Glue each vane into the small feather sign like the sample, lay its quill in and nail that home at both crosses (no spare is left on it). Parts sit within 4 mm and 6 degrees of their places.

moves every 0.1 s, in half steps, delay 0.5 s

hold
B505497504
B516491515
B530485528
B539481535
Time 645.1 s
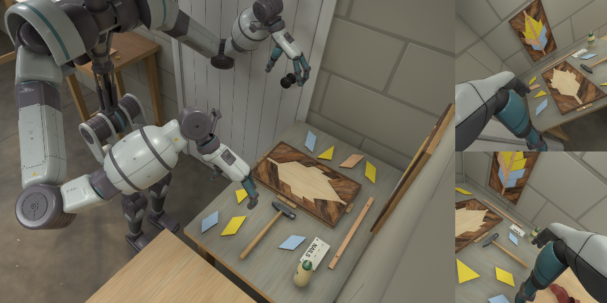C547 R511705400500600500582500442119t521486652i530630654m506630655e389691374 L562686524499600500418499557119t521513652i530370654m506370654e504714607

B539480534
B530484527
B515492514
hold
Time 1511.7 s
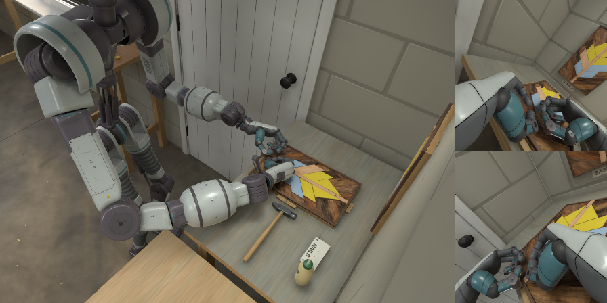C547 R559752475497544590600502502000t524549633i528566635m509555581e426727388 L557753482528540413405498469003t524459633i527425635m508446593e428747591

R500482494 L499484504
R502464485t500502499 L499466511
R505446467t500500499i500501500m500500502 L497448524
R505444453t500495500i499506500m500498505 L496444537e514480546
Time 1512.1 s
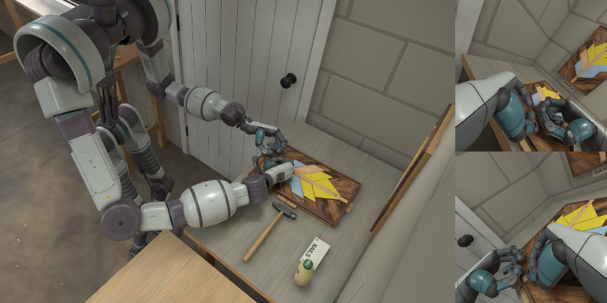C547 R559752475497544590600503502000t524550632i528566635m509555581e426727389 L557753482528540413405498469003t524459633i527425635m508446593e428747591

R505450453t500493501i499509501m500499510 L496448537
R504462465t500493501 L496460528
R503482480m500501506 L498480515
Ri500501500
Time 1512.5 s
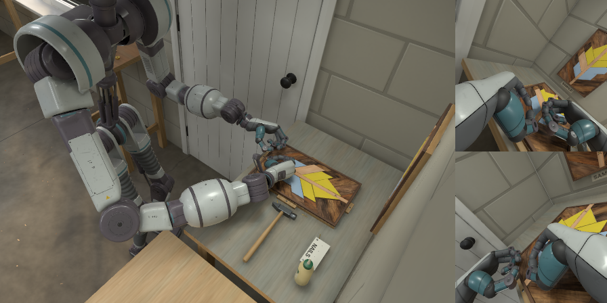C547 R560746471497544590600502502000t524549632i528566635m509555582e426724385 L557747484528540413405498469003t524459633i527425635m508446593e429746594

hold
hold
hold
hold
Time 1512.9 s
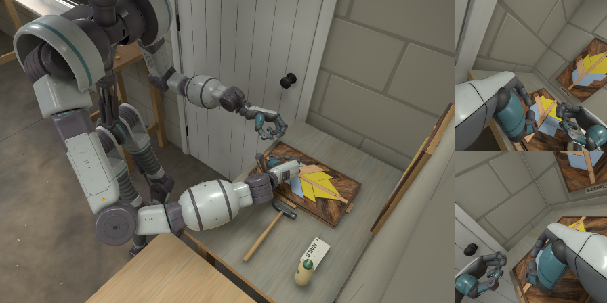C547 R560738463497544590600502502002t524542633i527575636m509554591e426720381 L556739491528540413405498469003t524459633i527425635m508446593e430743602

R520476498t500497500i499503499 L475486507t500504500i499496500
R536456495t500494500i499506499 L453474512t500507500i499493500
R529460498t500491502i499509500 L463478509t500510501i499490500
R508490500t500489502i498510500 L485494505t500511501i499490500
Rt500489501i498511500 Lt500511501i499489500
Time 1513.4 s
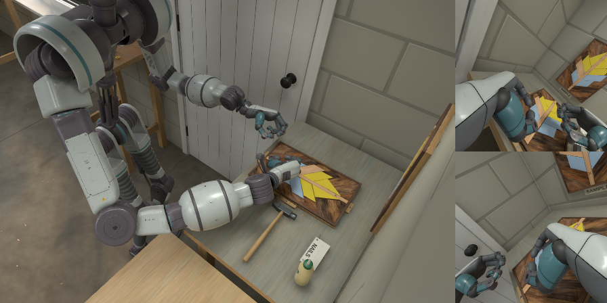C547 R561737463497544590600502502003t524541633i527575636m509555593e426720381 L556738490528540413405498469003t524459633i527425635m508446593e431743602

Rt500489503i498511504 Lt499511505i498489505
Rt499492505i498508506 Lt498507505i498492506
Rt498495504
R504502499500504500500 L504504501500496500500t498502502
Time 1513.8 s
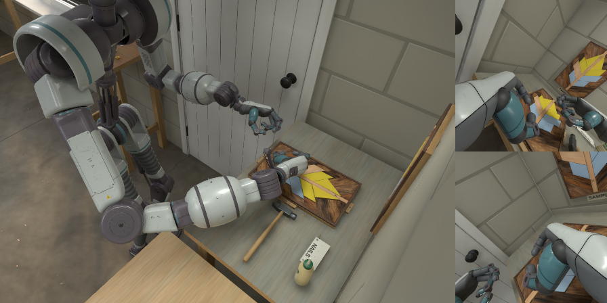C547 R565731463497544590600503502017t524532635i525584635m509555593e431718381 L550735492528540413405498469018t524469634i526415635m508446593e425742603

R515506494500512500500e498498494 L515508502500490500500
R524508489500518500500e497498497 L526512505500482500500
R533510486500524500500t501500500e498500499 L535516506500476500500t502500500
R536512487500528500500 L537518506500472500500e473532408
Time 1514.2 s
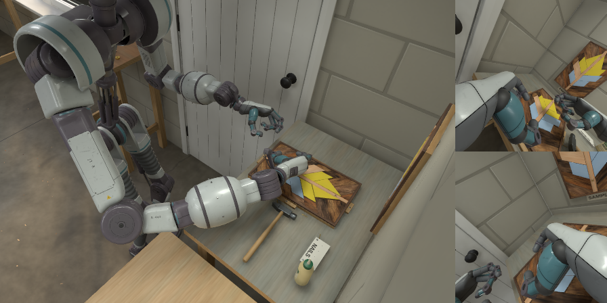C547 R566731463497544590600502502034t523521639i523596641m509555593e431718381 L550735492528540413405498469034t523479639i523403641m508446593e425742603

R536514487500528500500 L535522506501472502500t501500500e482524420
R532508488499524498500 L531516505500476500500e491518436
R525504493499518498500 L525510505502480499500e496512453
R513510496500512500500 L514512504502488499500e498508471
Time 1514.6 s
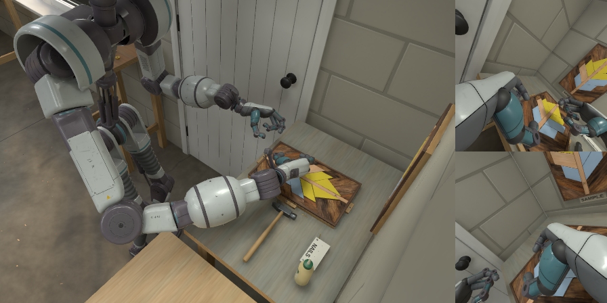C547 R571732461508544590599502490035t522520639i523596641m509555593e431718380 L555737494538540416409498458035t522480640i523403641m508446593e420747591

L508500500500494500500e500504485
hold
L500498500
hold
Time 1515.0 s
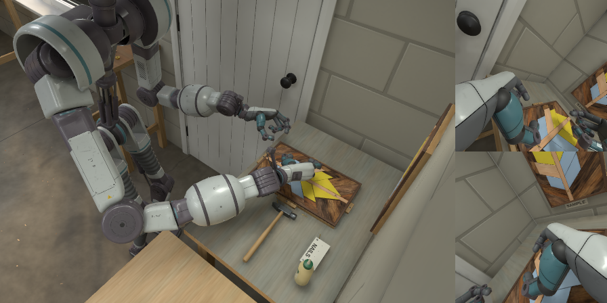C547 R578735458523544587596502473035t523520639i523596641m509555593e431719382 L562741495551541424418498443035t523480640i523403641m508446593e418751578

hold
R502494501490500503500 L497478484504504493500t501498497i501502497e522496525
R501488502479500506500 L493456469509508487500t501495494i501505494e536494531
R501480504471500509500 L489438457513510481500i501505495e538498516
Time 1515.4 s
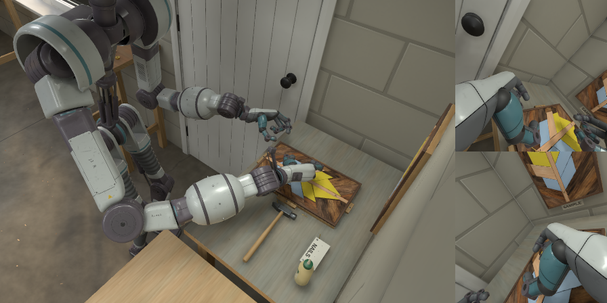C547 R579735458525543586596502471035t523520639i523596641m509555593e431720383 L563741495553541426419498441035t523480640i523403641m508446593e418751577

R501480504466498512500 L487428448517512478500t501497496i501505497e536502502
R501482504464498513500 L485424442518514476500t500498498i500504499e537504491
R502478501465498510500 L486418439515514475500t500498500i501505500e536506481
R501486504472500510500 L487424441516514476500t500498500i501505500
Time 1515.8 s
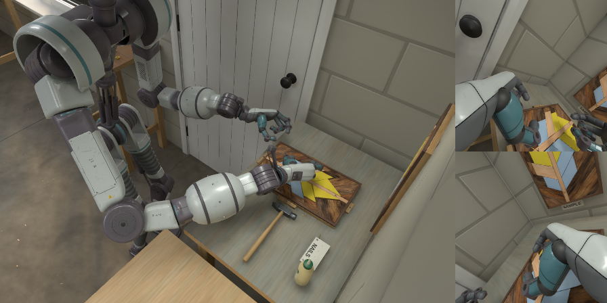C547 R579734458524550583596502471035t523520639i523596641m509555593e432719382 L563736492553540425418504443031t524477637i524406638m508446593e422750580

R503488503479500508500 L487422443516514476500t500496500i500505500
R501492504488498503500 L488422445515514475500t500495500i500505500
L487428448514514477500i500505500e564494498
L487442458511510482500t500497500i501505500e559494501
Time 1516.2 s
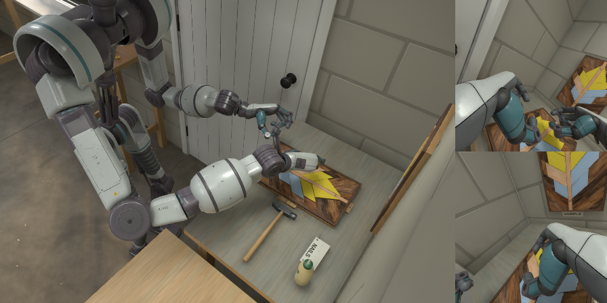C547 R579731458519570568596502471035t523520639i523596641m509555593e440712380 L560720480553541426415525453024t524474633i525412635m508446593e430751578

L493458469509508487500t500497500i501505500e544494501
R500500500 L497480484t500497500i501505500e523496501
L499490496t500496500i500505500
Lt500496500i500505500
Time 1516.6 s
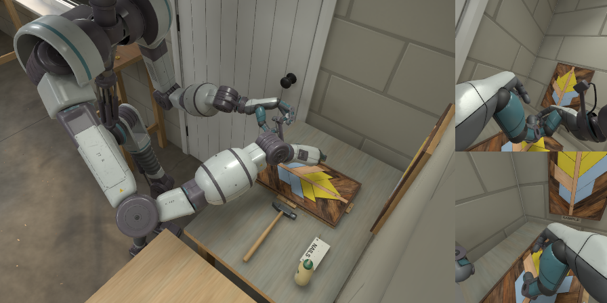C547 R579730458517577561596502471035t523520639i523596641m509555593e443709380 L557704468553541426417544465017t524469633i526418635m508446593e442751576

L500500500499500498500t500496500i500505500
Lt500496500i501505500
Lt500496500i501505500
Lt500496500i501505500
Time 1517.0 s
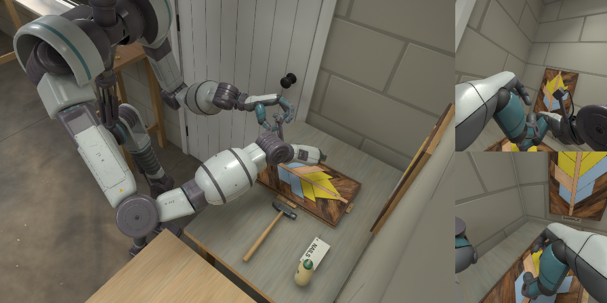C547 R579729458517577561596502471035t523520639i523596641m509555593e443709380 L557698464553541426419550470009t524465633i527425635m508446593e448750576

Lt500495500i500504500
Lt500495500
Lt500495500
Lt500495500i500501500
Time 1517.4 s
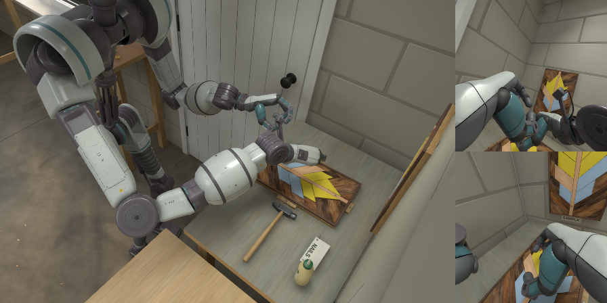C547 R579729458517577561596502471035t523520639i523596641m509555593e443709380 L557698464553540426419551470002t524460634i528431635m508446593e448750576

Lt500495500
Lt500499499
Lt501496497i501505497m501500496
Lt500498498i500503498
